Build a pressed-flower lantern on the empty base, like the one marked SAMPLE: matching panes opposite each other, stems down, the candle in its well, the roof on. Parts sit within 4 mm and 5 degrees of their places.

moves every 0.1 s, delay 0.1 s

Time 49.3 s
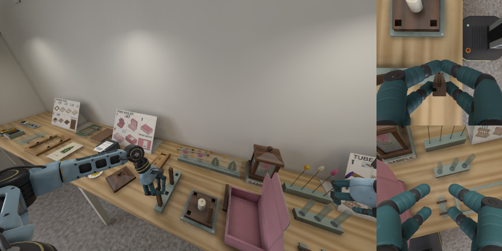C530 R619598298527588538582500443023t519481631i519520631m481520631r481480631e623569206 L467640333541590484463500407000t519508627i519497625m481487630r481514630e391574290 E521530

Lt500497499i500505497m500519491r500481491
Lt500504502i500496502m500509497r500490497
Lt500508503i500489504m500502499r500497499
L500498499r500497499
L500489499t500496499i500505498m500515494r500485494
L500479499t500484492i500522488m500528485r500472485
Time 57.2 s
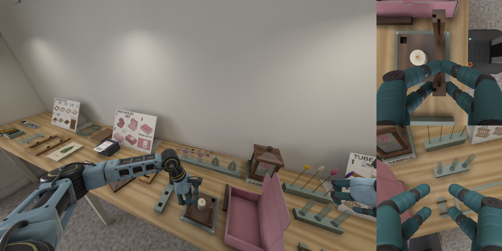C530 R619598298527588538582500443023t519481631i519520631m481520631r481480631e623569206 L504639323539591485463500407000t519508627i519496625m481486630r481514630e411585304 E521530

Lt500508503m500503499
Lt500497498i500504498m500515494r500485494
Lt500483492i500523487m500529485r500471485
Lt500475485i500534475m500539472r500461472
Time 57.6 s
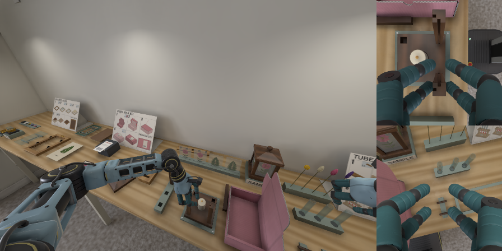C530 R619598298527588538582500443023t519481631i519520631m481520631r481480631e623569206 L504639323539591485463500407003t519511628i519492627m481486631r481515630e411585304 E521530

Lt500482489i500526480m500538474r500462474
Lt500492496i500512492m500527485r500473485
Lt500508503i500491503m500507497r500493497
Lt500517505i500479507m500494501r500505501
Li500479507m500493501r500506501
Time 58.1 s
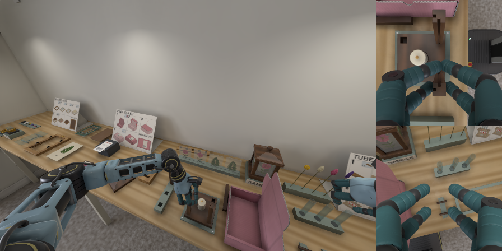C530 R619598298527588538582500443023t519481631i519520631m481520631r481480631e623569206 L504639323539591485463500407001t519511628i519494625m481485630r481515630e411585304 E521530

Lt500509502i500486504m500493501r500506501
L499496499t500506500i500491501m500492500r500508500
L500487499t500503500m500495500r500505500
L499476501500499501500i500497500
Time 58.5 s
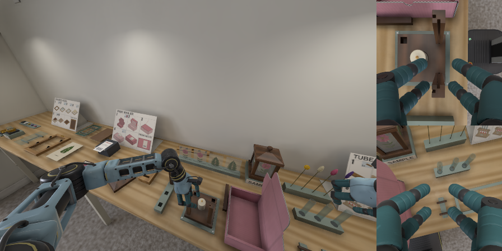C530 R619598298527588538582500443023t519481631i519520631m481520631r481480631e623569206 L504638323539591485463500407033t519525631i519476631m481477631r481522631e411585304 E521530

L496468505500495500500i500499500
L492467510500489500500t500499500i500501500
L486477519500479499500
L482489525500471499500
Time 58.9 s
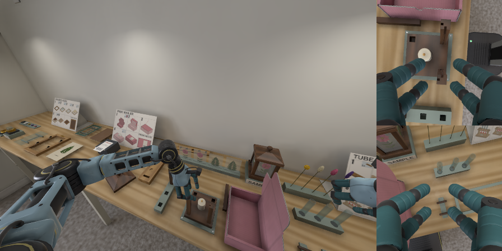C530 R619598298527588538582500443023t519481631i519520631m481520631r481480631e623569206 L502627327540591490475500403035t519525631i519474631m481476631r481524631e408581304 E521530

L478497530500466499500
L477499532500465499500t500499500i500501500
L478500533500465499500
L478500533501465499500
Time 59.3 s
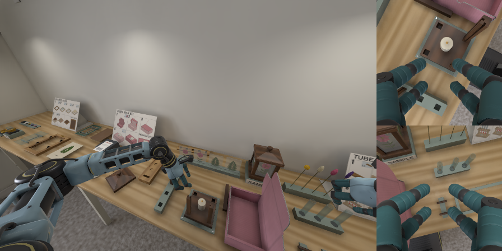C530 R619598298527588538582500443023t519481631i519520631m481520631r481480631e623569206 L494626339542591508519500402033t519524631i519475631m481475631r481524631e403578301 E521530

L478500532501465500500
L478499532501465500500e496495498
L479500532501465500500e500496501
L479500532501464499500
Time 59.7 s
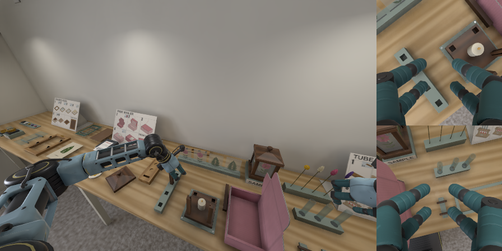C530 R619598298527588538582500443023t519481631i519520631m481520631r481480631e623569206 L488627350536590523554500416032t519524631i519476631m481475631r481524631e401577300 E521530

L479500533501464499500
L480501531502466500500
L483505527502470500500
L487512520501475500500
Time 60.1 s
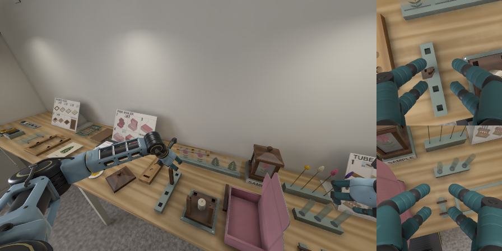C530 R619598298527588538582500443023t519481631i519520631m481520631r481480631e623569206 L479628364522590538587500451032t519524631i519476631m481475631r481524631e403578301 E521530

L492520512501485500500
L495526506
L498527501
L499522500
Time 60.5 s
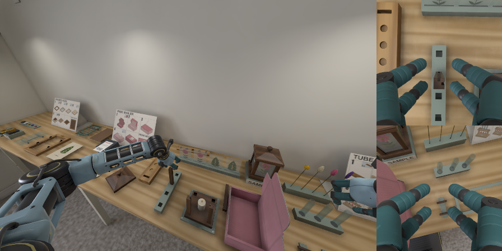C530 R619598298527588538582500443023t519481631i519520631m481520631r481480631e623569206 L477636368516590541593500463032t519524631i519476631m481475631r481524631e405581302 E521530

L500513499
hold
hold
hold
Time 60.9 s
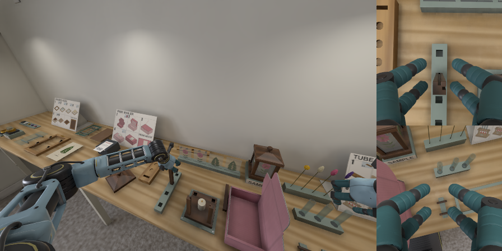C530 R619598298527588538582500443023t519481631i519520631m481520631r481480631e623569206 L477639368516590541593500463032t519524631i519476631m481475631r481524631e405582302 E521530

hold
L500500500t500494500i500505500m500506500r500494500
Lt500488500i500511500m500512500r500489500
Lt500492500i500508500m500508500r500492500
Lt500493498i500512497m500513496r500488496
Lt500484492i500525488m500526487r500474487
